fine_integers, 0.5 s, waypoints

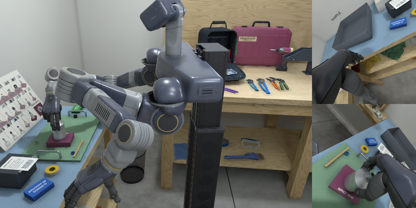R 547 -150 108, 1 0 -100, -7 100 0, 48, tips 15 14 124, 24 77 125, 7 77 125, -10 43 56, -22 42 51. L 296 407 182, 0 0 -100, -100 0 0, 96, tips 15 12 123, 21 -106 124, 4 -106 125, -13 -107 122, -28 -104 102. Base. Camera 180 924 699, -8 -90 -42, -100 9 1
54715,-15048,10829,-1059,31343,-28,4817,1545,1407,12409,2411,7708,12520,665,7739,12509,-1006,4324,5573,-2194,4168,5098,29639,40742,18225,22203,-22208,-35,9600,1506,1199,12309,2108,-10567,12423,400,-10621,12530,-1253,-10690,12154,-2813,-10438,10221,0,0,0

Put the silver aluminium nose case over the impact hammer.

54538,-15045,10797,15040,27533,-37,3380,1710,2756,12230,2251,6978,12440,665,7039,12409,-1038,4266,5574,-2122,4085,5182,29552,40669,18273,22213,-22217,-26,9600,1507,1199,12309,2108,-10567,12423,400,-10621,12530,-1252,-10690,12154,-2813,-10438,10221,1,4,1
